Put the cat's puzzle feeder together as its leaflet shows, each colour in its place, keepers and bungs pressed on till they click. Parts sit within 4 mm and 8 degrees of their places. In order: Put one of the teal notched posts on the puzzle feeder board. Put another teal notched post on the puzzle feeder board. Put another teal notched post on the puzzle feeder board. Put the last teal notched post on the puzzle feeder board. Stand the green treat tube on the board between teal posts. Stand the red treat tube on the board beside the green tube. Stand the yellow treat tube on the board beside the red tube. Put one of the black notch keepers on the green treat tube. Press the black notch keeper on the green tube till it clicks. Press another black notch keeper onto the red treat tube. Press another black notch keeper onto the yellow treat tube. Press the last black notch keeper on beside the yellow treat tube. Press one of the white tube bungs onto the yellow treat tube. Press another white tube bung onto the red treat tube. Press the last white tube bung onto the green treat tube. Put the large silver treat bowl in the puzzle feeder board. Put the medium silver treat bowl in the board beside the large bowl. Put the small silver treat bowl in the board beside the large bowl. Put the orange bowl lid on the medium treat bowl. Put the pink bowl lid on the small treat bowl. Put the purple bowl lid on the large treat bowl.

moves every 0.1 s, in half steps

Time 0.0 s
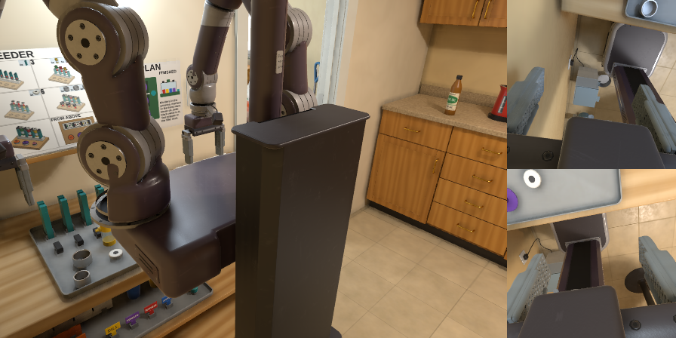C525 R469598481501600500574500567094e495479461 L385586386500600500574500567094e430474381

R502498499 L502498499
R509504509503508501500 L511496508500496500500
R517512525506522504500 L524494521500492500500
R527518536506532504500 L535490543500486500500
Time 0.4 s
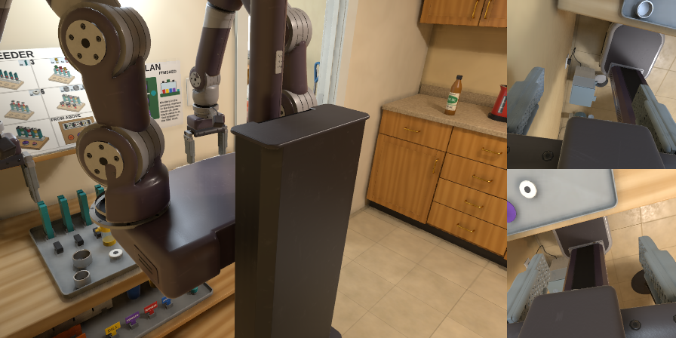C525 R470599483500600502579499562094e495480462 L387586388500600500572500570094e431474381

R531520540504536498500 L539486561500478500500
R534520541501536493500 L544482570500474500500
R531520540500536491500 L549482567502474499500
R531518540499536489500 L546486556502476499500
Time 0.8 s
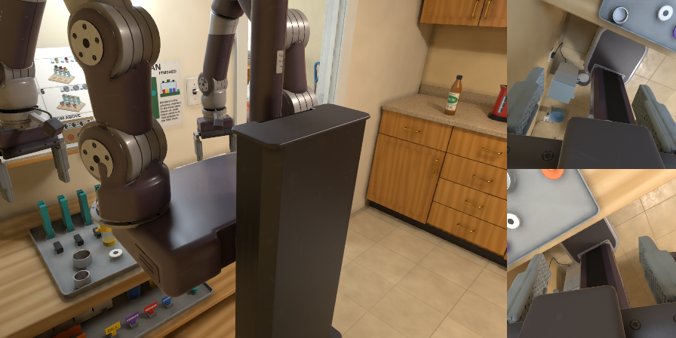C525 R477604493505600502593495536094e494483469 L397582404499600499557501582094e439472384

R531518540501536488500 L537490538502482499500
R534518541503536487500 L526494521502488499500
R534518541505534488500 L513496507
R535520543509534491500
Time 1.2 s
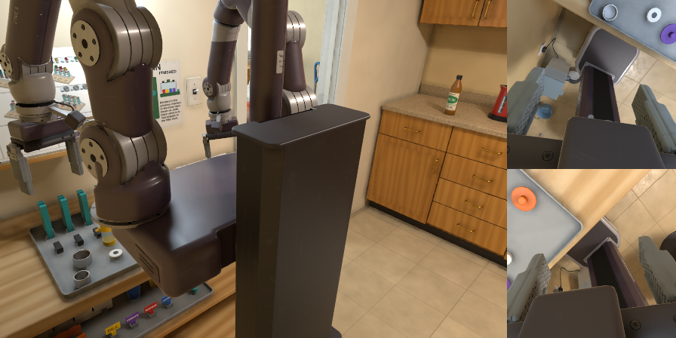C525 R484609501513599501598487511094e494488477 L401581408499600499551501586094e442471384

R536520545513534494500
R537518547515534495500
R538518548517534494500
R536516545517530494500
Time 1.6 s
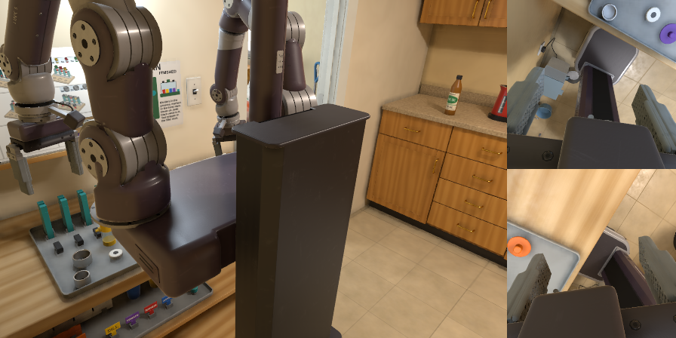C525 R491613511518598507597483485094e495493483 L401581408499600500551501586094e442471384

R529510535516522496500
R523506529517518498500
R522506527517516498500
R522508527515516499500
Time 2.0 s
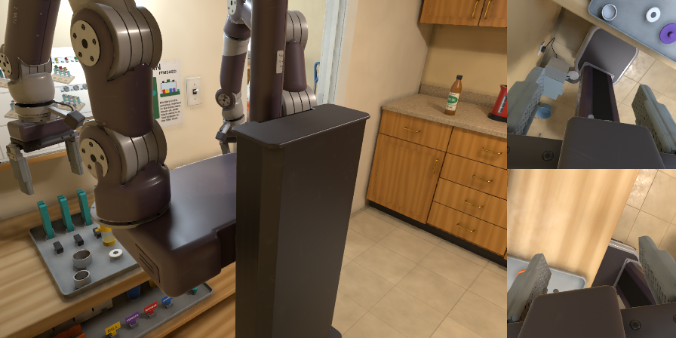C525 R496615517521597514595484472094e497496484 L401581408500600500551501586094e442471384

R524508526515518499500
R524506526515518499500
R524506526516516501500
R525506528516516501500
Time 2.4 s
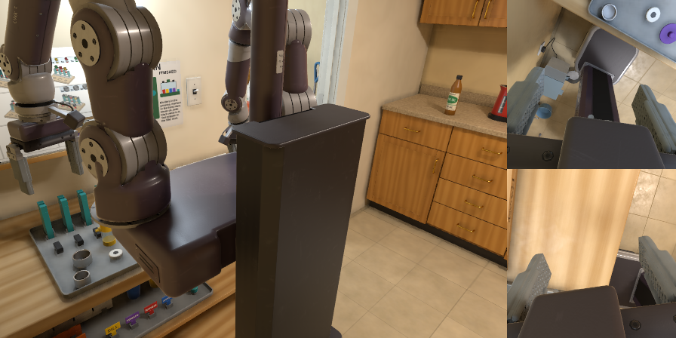C525 R501617524523595522590488457094e500500484 L401581408500600500551501586094e442471384

R527508527515518499500
R527506527517518498500
R529506526517518498500
R530508530518520500500
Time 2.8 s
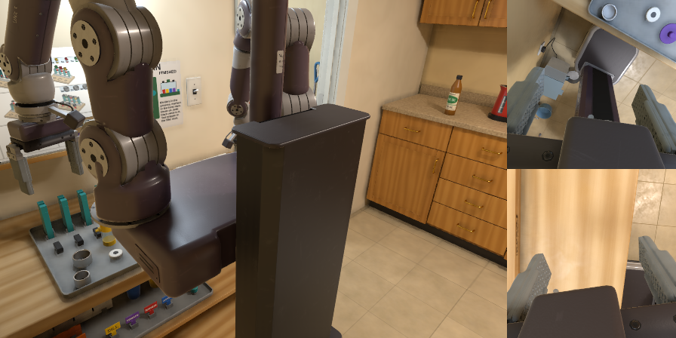C525 R506619529527592529584493446094e503504484 L401581408499600500551501586094e442471384

R535510534522522500500
R529506528519518502500
hold
R504498503504502500500
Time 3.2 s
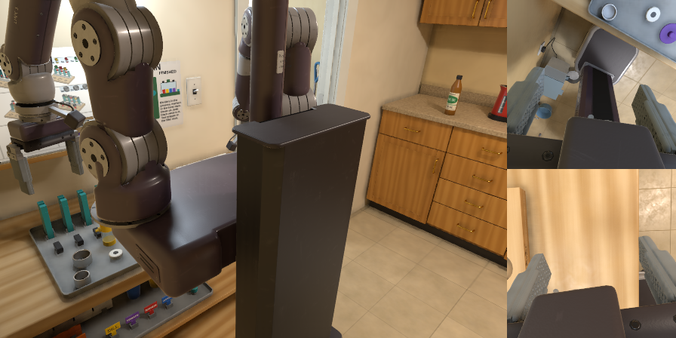C525 R511621535529589536577500436094e506509483 L401581408499600500551501586094e442471384

hold
hold
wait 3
R503498496 L501498497
hold
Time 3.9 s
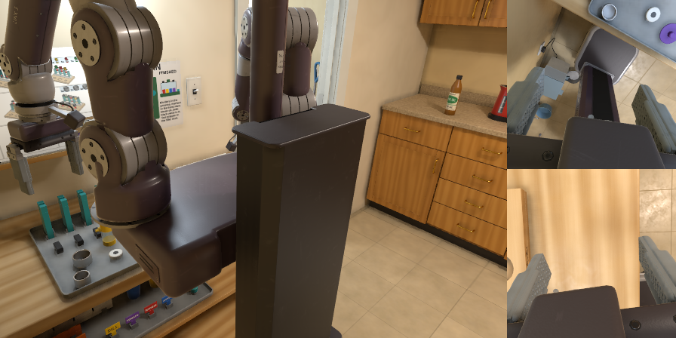C525 R511621535530588536577500436094e506509482 L401581408499600500551501586094e442471384

hold
hold
R500498500 B498497500
L502498499 B494489500
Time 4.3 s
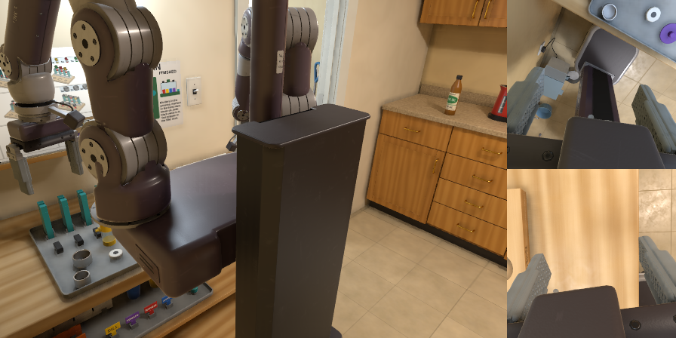C525 R511621535530588536577500436094e506509482 L401581408500600500551500586094e442471384

B488478500
L512496501500500500500 B482467500
L514494502 B476457500
B472450500
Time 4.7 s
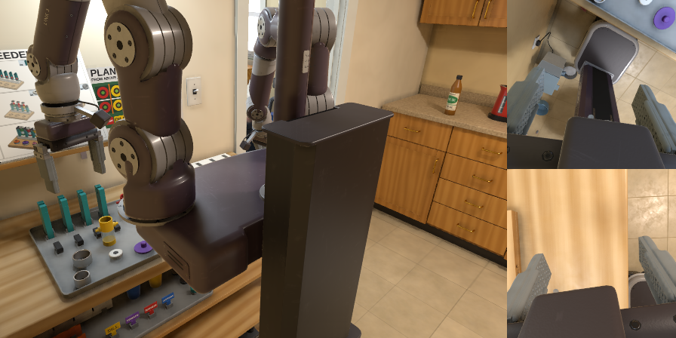C525 R525620538530588537577500436094e521509486 L415581411500600500551500586094e457471387

B470446501
B468443501
B468444500
B470447500
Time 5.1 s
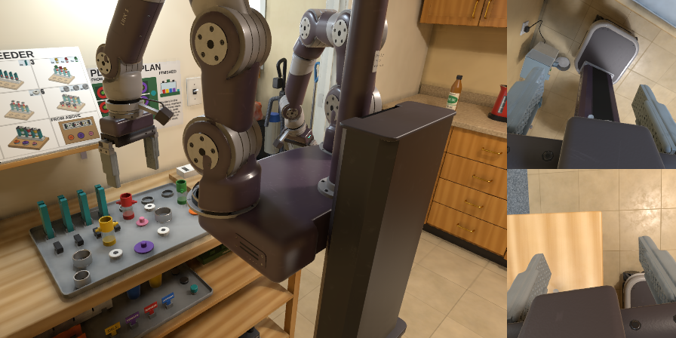C525 R552621544530588536577500436094e547509492 L442581417500600500551500586094e483471393

B473452500
B477458500
B482467500
B488478500
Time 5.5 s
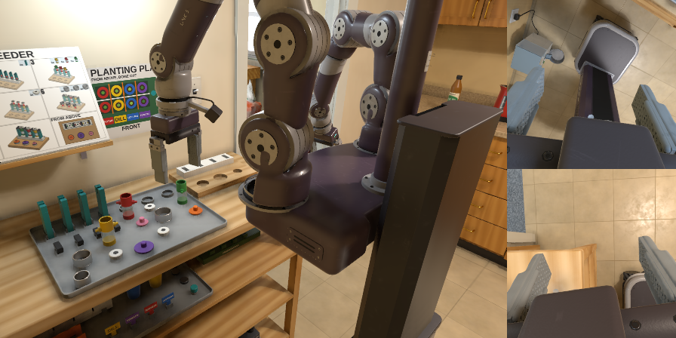C525 R571621549529588536577501436094e567509496 L462581421500600500551501586094e503471398

R494498496499500498500 B494490500
B499497503
B502499509
B503498516
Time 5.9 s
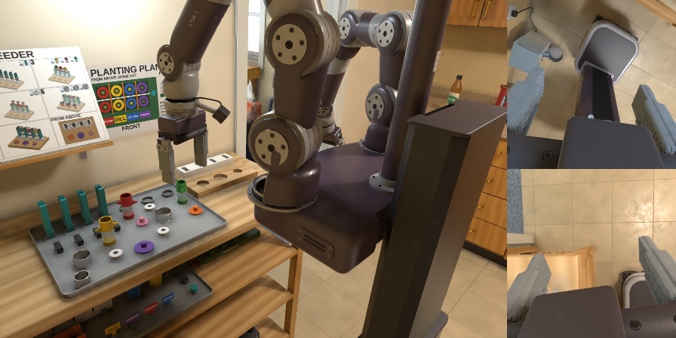C525 R573620549530588537578500437094e568509498 L465581421500600500550500587094e506471398

R504500503 B504497524
B505496531
B506495538
B507495545
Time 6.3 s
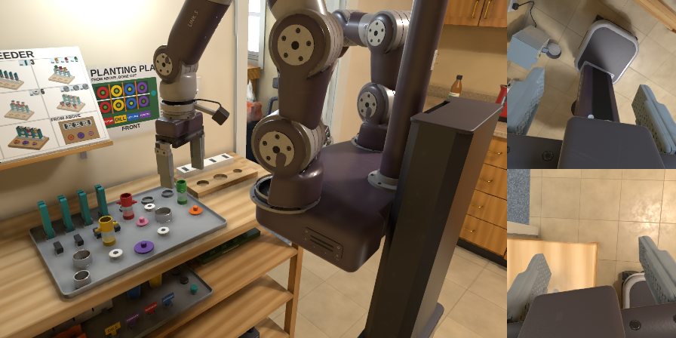C525 R562621553526588539583500444094e561509501 L465581416500600500542500591094e507471396

B509494551
B510493556
B510492562
B511492567
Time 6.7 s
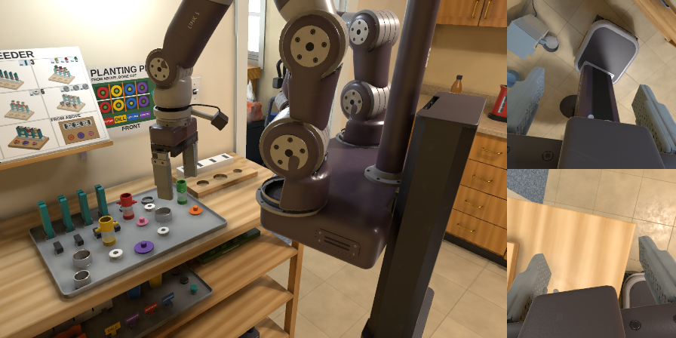C525 R538621556520588543591500458094e546509505 L464581405500600500527500596094e510471392

B512491572
B513491575
B513490580
B514490583
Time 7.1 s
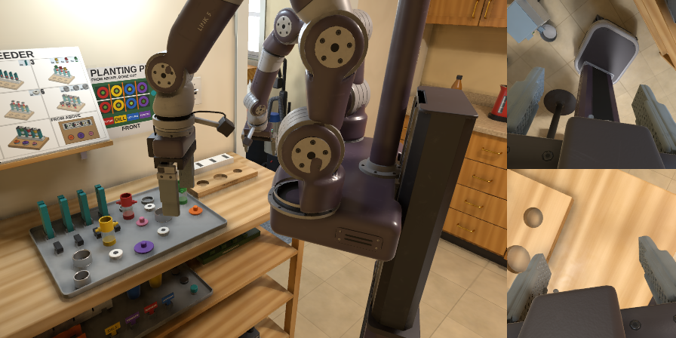C525 R506621554510588546598500479094e525509506 L468581390500600500505500600094e515471388

B514490584
B515490586
B515490587
B515490586
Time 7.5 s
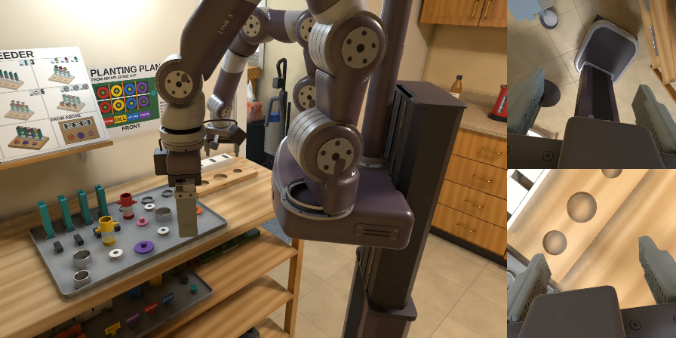C525 R471621544498588547600500504094e502509501 L475581376500600500480500598094e521471385

B514489587
B514490585
B514490583
B514490581
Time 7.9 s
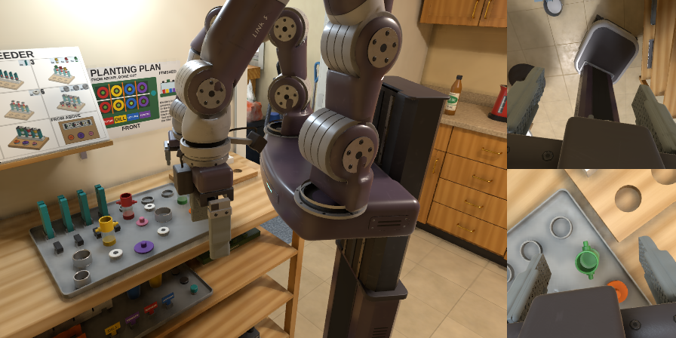C525 R444621527488588545597500526094e481509491 L484581364500600500459500591094e528471383

B513490577
B512491574
B511492569
B511492565
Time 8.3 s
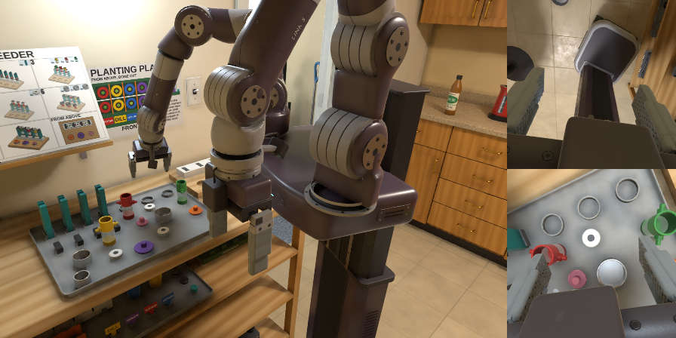C525 R420621505478588541588500547094e465509479 L496581355500600500440500580094e535471384

B510493560
B509494553
B508494547
B507494541
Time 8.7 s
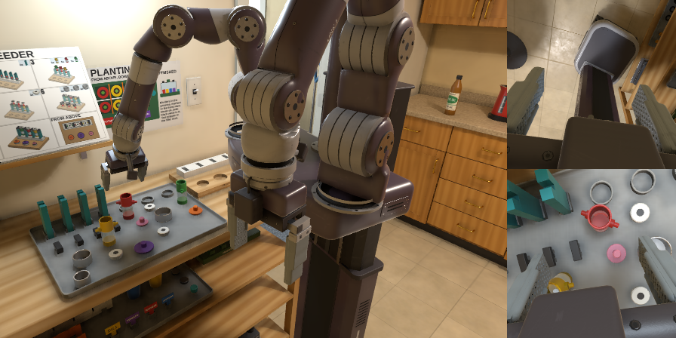C525 R405621483471588537578500563094e455509467 L507581349500600500426500567094e539471385

B505496534
B504497527
B503498519
B502498511
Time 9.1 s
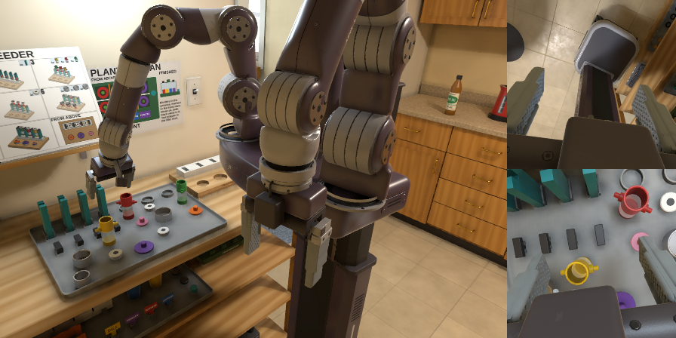C525 R400621472468588534573500569094e451509460 L513581348500600500421500561094e541471385

hold
hold
hold
hold
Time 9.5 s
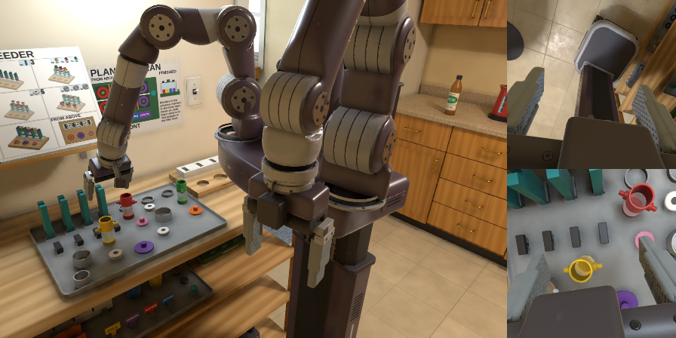C525 R399621471468588534572500569094e450509460 L513581348500600500420500560094e541471385

hold
R501500502500500500460
R495510512500500500460
R486524525500502500460
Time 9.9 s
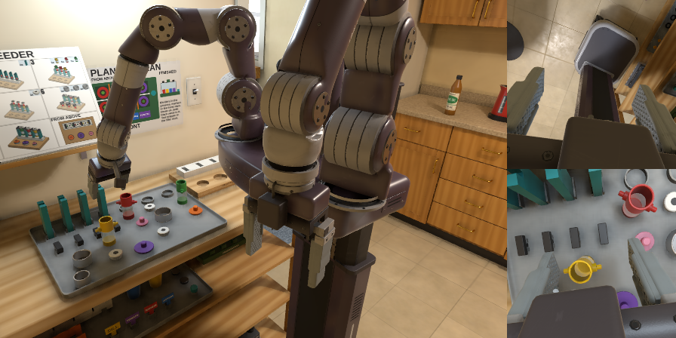C525 R399621472468588534572500569058e449510460 L513581348500600500420500560094e541471385

R478540540500502500475
R471550550500502500500
R469552554
R470548553499502503500
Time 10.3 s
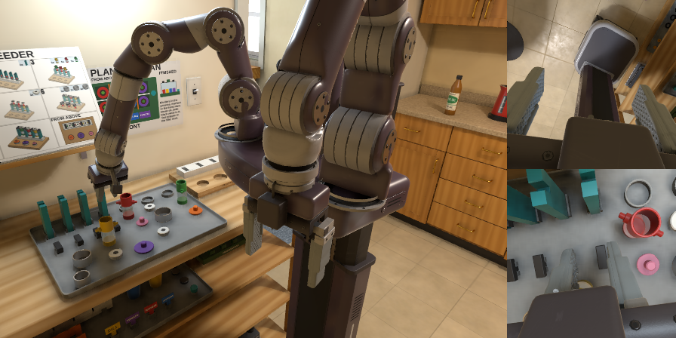C525 R392632482469589534573499568033e443519465 L513581348500600500420500560094e542471385

R477538543499502503500
R483526529501502502500
R491512513
R500502504
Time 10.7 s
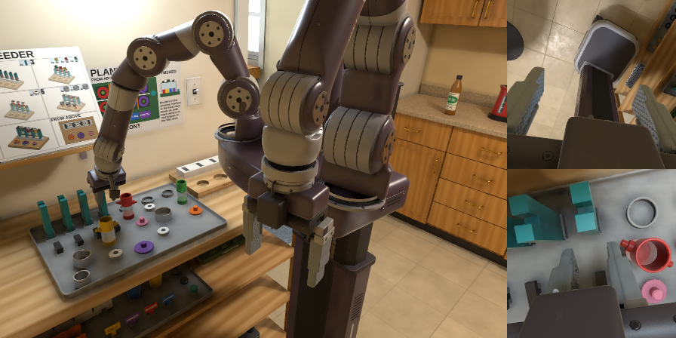C525 R388638488469588535574500567033e439526469 L513581348500600500420500560094e542471385

hold
hold
hold
hold
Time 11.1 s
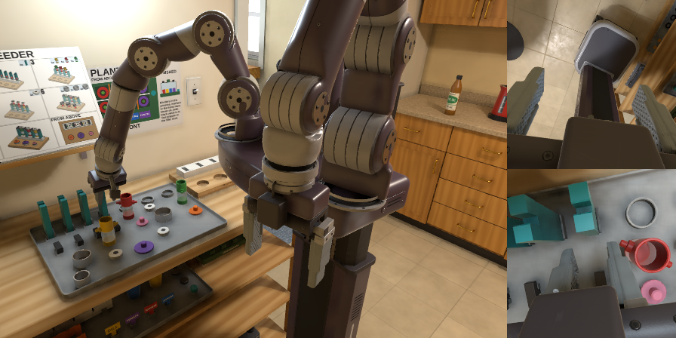C525 R389638488469588535574500567033e440526469 L513581348500600500420500560094e541471385

R488518513
R477536525
R471546532
R468544534
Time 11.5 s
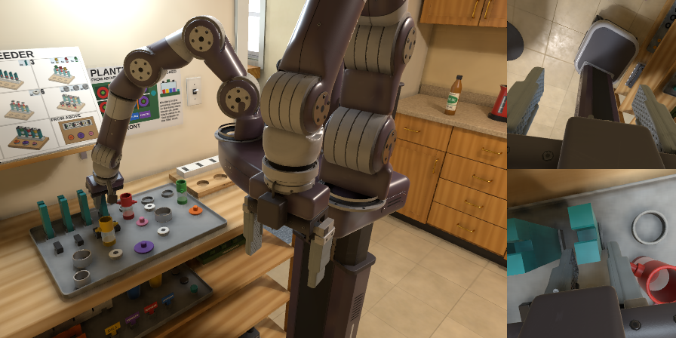C525 R383646494469588535574499567033e436533472 L513581348500600500420500560094e542471386

R471536532
R477526529
R487512518
R496502509
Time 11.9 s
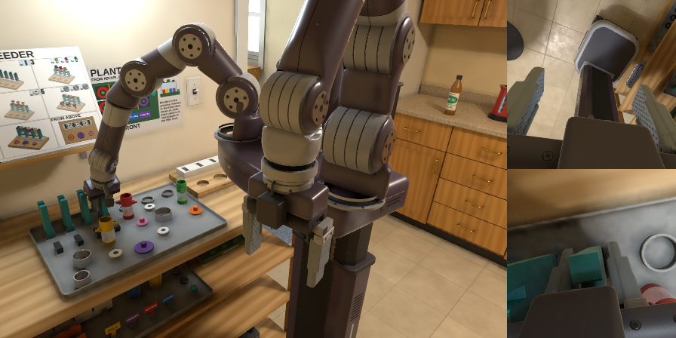C525 R379651498469588535574499567033e432540476 L513581348500600500420500560094e542471385

R499496503
hold
hold
R502498499498500501467
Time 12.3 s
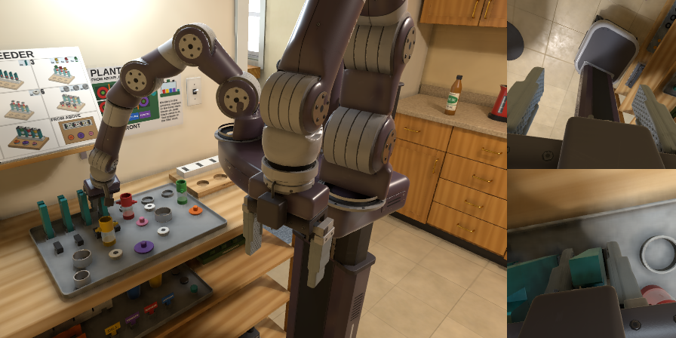C525 R379651499469588535574500567033e432540476 L513581348500600500420500560094e541471385

R502498499
hold
hold
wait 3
R504490498e508498498
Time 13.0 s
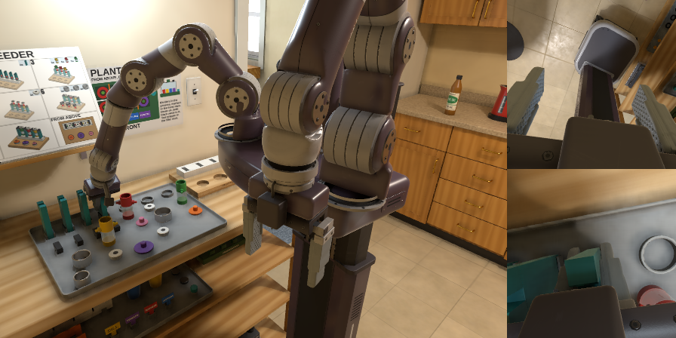C525 R379651499469588534574500567019e432540476 L513581348500600500420500560094e541471385

R506472495e517484494
R516454483e521462487 Le499500498
R536446464
R552440461
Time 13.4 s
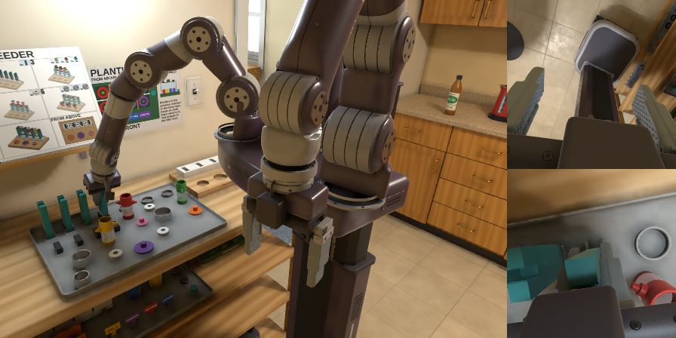C525 R382643495468588534574501567019e437533474 L513581348500600500420500560094e541471385

R555420484
R555412517500502496500
R560422548498502487500
R567444572497500481500
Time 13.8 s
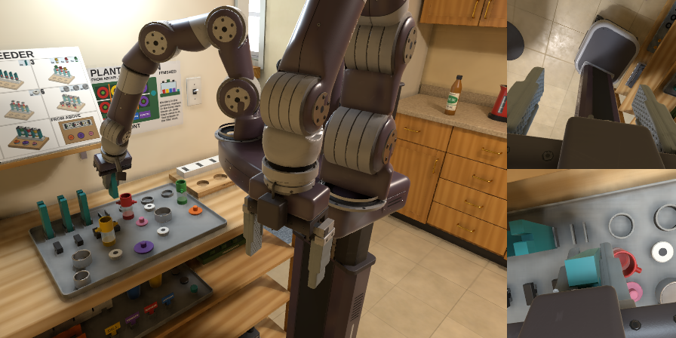C525 R393626497470589534574499567019e446516475 L513581348500600500420500560094e541471385

R573470584496500479500
R577490587495502480500
R580498588491502482500
R581500587487502484500
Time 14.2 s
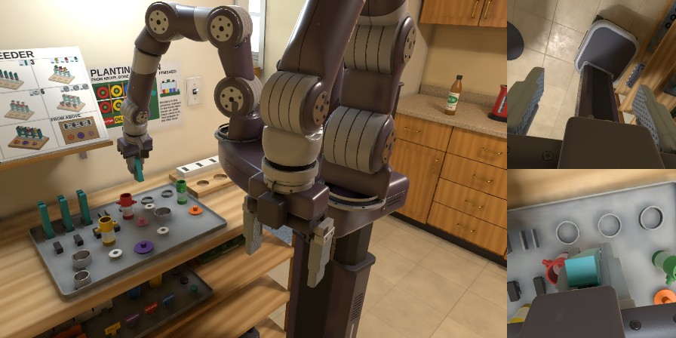C525 R406623512481594530573493568019e448507487 L513581348500600500420500560094e541471385

R581500587485502487500
R572500578484502490500
R553500556487502493500
R532500533493502495500
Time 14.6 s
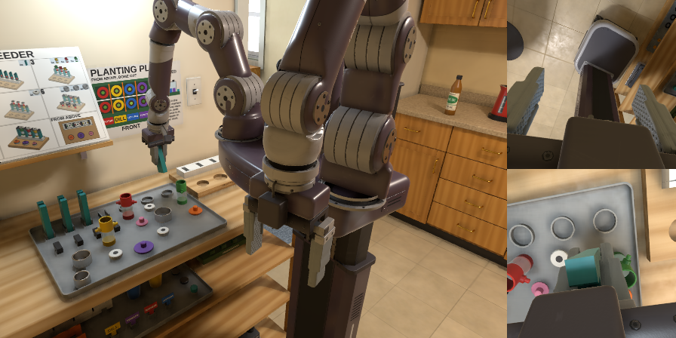C525 R422623530489598518573496568019e448502505 L513581348500600500420500560094e541471385

R523498524494500496500
R522498522495500498500
R524498526495502498500
R525496528495502498500
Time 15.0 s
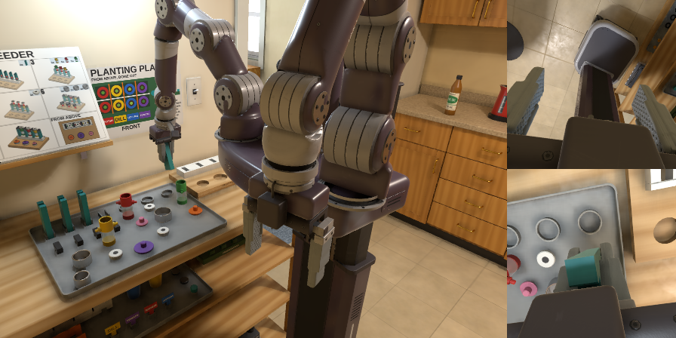C525 R426623535491599514573497568019e448500514 L513581348500600500420500560094e541471385

R527500527495500498500
R524498526493500499500e521504525 Le500500500
R520496526494502501500e526504521
R522492522490502503500
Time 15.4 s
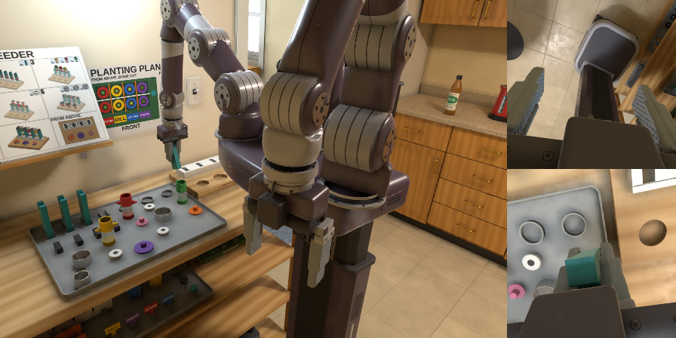C525 R432625540493599510574498567019e450501519 L513581348500600500420500560094e542472386

R521486525488500504500
R521496523490500503500
R522498522494500501500
R533498539498502505500
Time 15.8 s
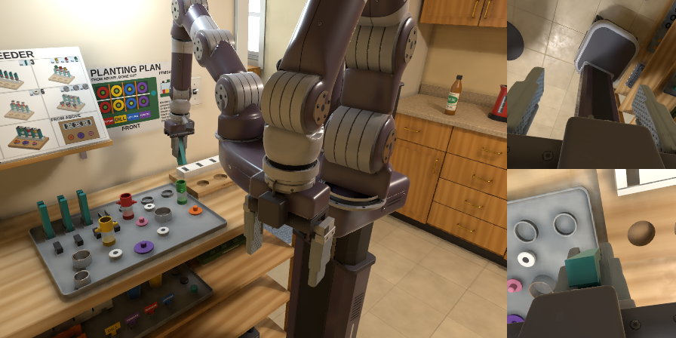C525 R435623545491600503574505567019e456501524 L513581348500600500420500560094e542472386

R553498565503502514500
R569500584510502520500
R574500590514502520500
R573506589516502514500
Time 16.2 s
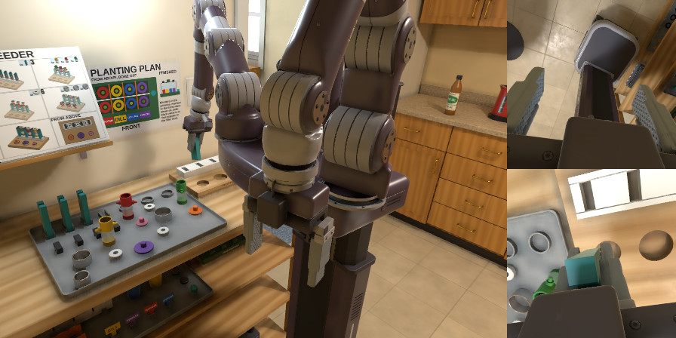C525 R448624562478597507575512566019e470503533 L513581348500600500420500560094e542472386

R571512590517500512500
R569520589519500511500e563536542 Le500502500
R568524587520500508500
R569528589521500505500
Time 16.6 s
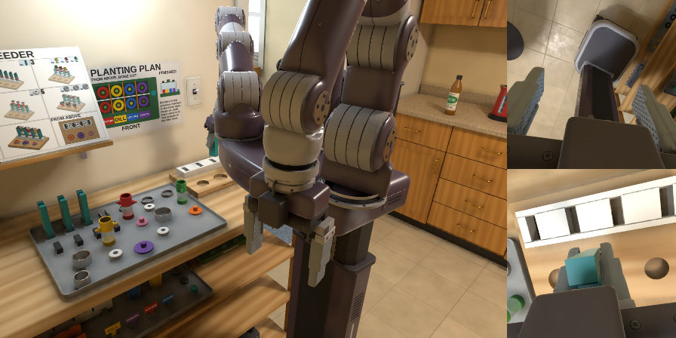C525 R463628581470594519574510567019e484511542 L513581348500600500420500560094e542472386

R568532587520500504500
R560528575521500501500
R545520558521500501500
R528510538517500498500
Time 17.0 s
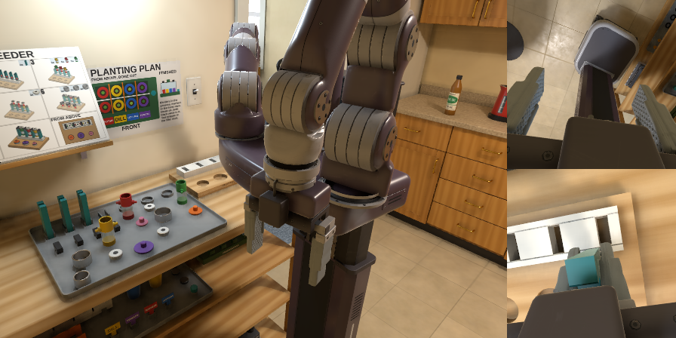C525 R475635597468589531574503568019e494522546 L514581348500600500420500560094e542472386

R510502515
R501498502
hold
hold
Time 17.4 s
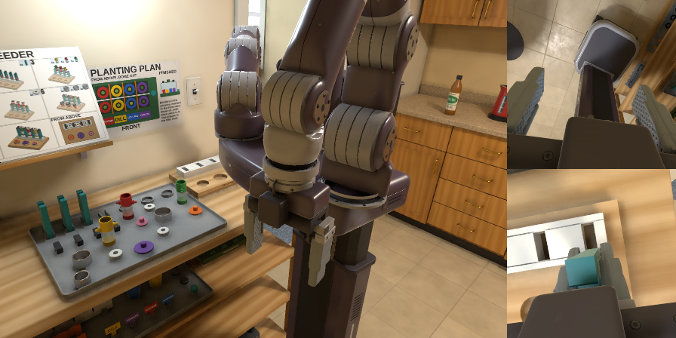C525 R477635600469588535574500568019e495523547 L513581348500600500420500560094e542472386

R491500504
R475502517
R467508523501498502500
R469514522
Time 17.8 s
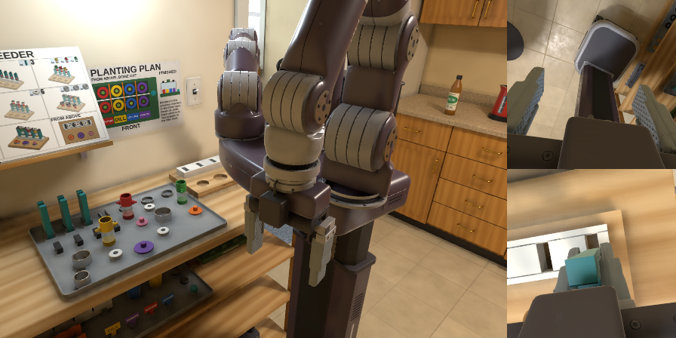C525 R473636603468588534573500568019e492526548 L514581348500600500420500560094e542472386

R481516516501500502500
R491516504
R499510498
hold
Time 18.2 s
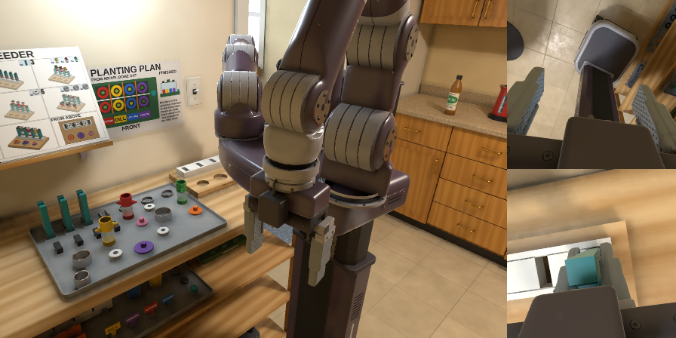C525 R470640605468588534573500568019e491530549 L513581348500600500420500560094e542472386

hold
hold
hold
hold
R498498492
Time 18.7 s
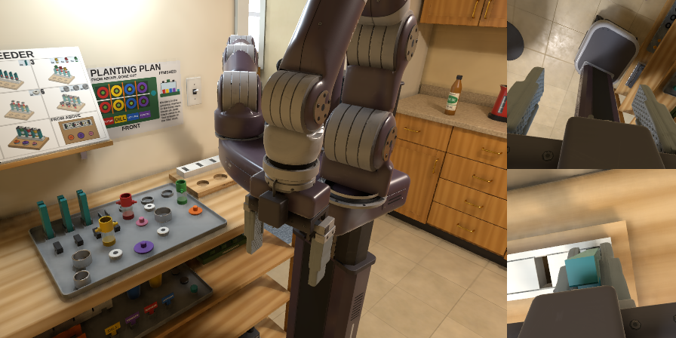C525 R470640605468588535573500568019e491530549 L513581348500600500420500560094e542472386

R497498490
hold
hold
R497506490
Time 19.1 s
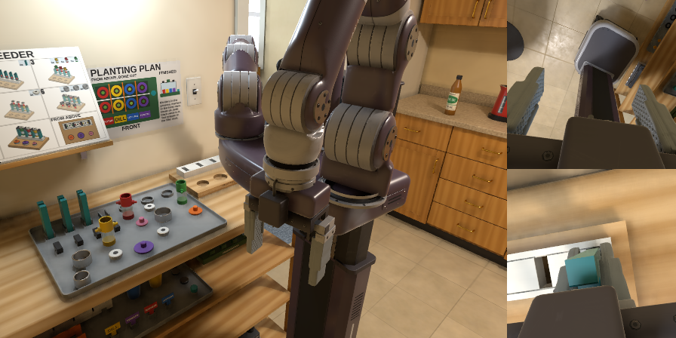C525 R470640605468588535573500568019e491530549 L513581348500600500420500560094e542472386

R497516490
R497522490
R497520490
R497514490
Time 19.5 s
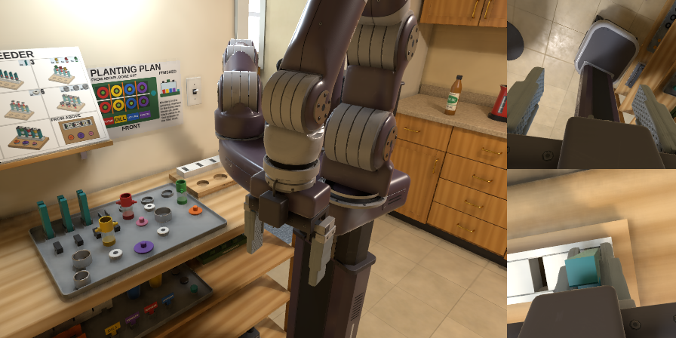C525 R470644605468588535573500568019e491533549 L514581348500600500420500560094e542472386

R497510490496500502514
R497504490498500501512
hold
hold
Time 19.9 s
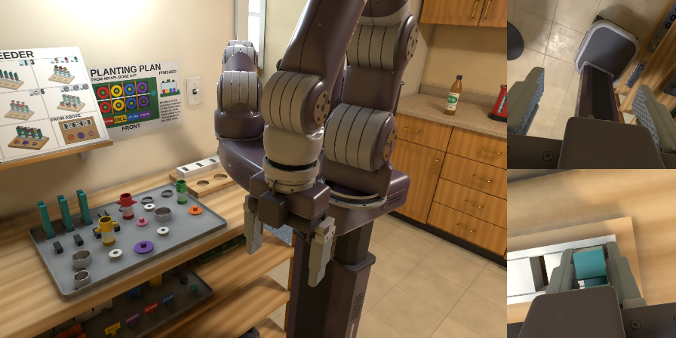C525 R470645604468588534573500568031e490534549 L513581348500600500420500560094e542472386

R502496495
R517488480
R531476464
R541464448
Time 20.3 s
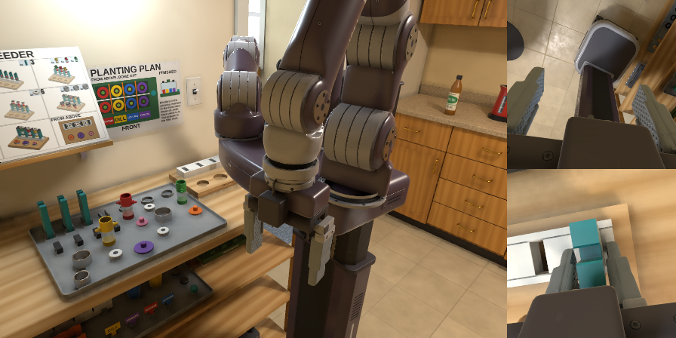C525 R474642600467588535573500568031e493531548 L513581348500600500420500560094e542472386

R539460436497500499500
R500466424
R459476418
R434482412493498499500e451460478 Le500502500
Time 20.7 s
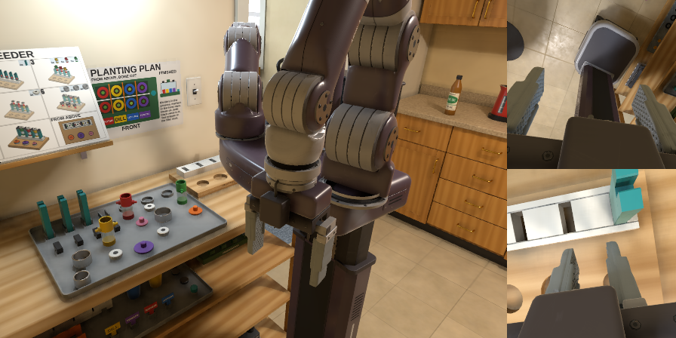C525 R473636585468588534574501568031e493520542 L514581348500600500420500560094e542472386

R427484411483498497500
R426484410480500496500
R427486411479500495500
R428488409480500492500
